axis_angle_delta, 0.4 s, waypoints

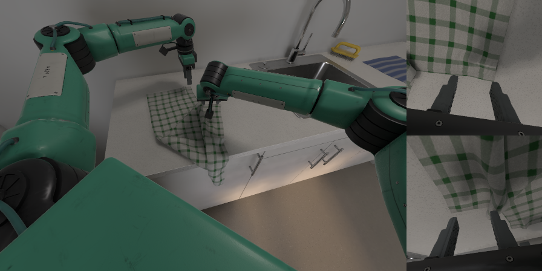R 595 276 969, 48 29 -83, -52 86 0, 47. L 672 439 985, 1 0 -100, 67 75 1, 48. Camera 123 41 1383, 55 32 -77, 50 -87 0

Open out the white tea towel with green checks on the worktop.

right position: 1.0 0.2 -0.7; rotation: 0.81 0.59 0.05 0.2
left position: -0.1 -0.2 -1.2; rotation: -0.03 0.02 1.00 1.0
